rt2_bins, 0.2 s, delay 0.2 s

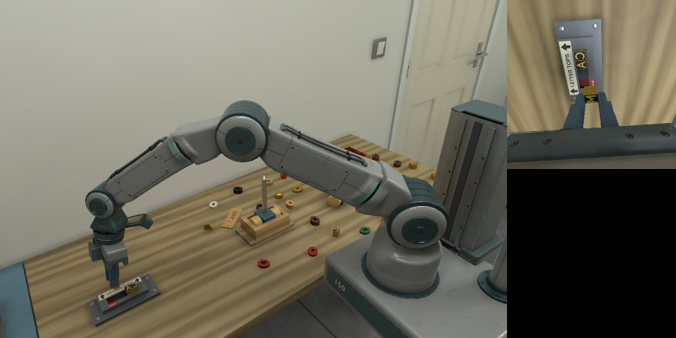R 622 -384 102, 18 2 -98, -9 100 0, 19. Base. Camera 632 358 769, -43 -75 -50, -86 51 -4

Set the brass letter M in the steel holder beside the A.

0 123 119 110 128 128 125 255 128 128 128
